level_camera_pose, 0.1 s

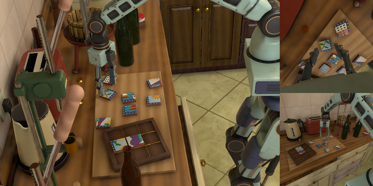R -204 1031 1362, 0 100 0, 53 0 85, 67. Base. Camera 1100, -4 62 78, 100 7 0
R449758591500600500553500585067 B500500500

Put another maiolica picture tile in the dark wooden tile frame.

R449758591500600500554500584067
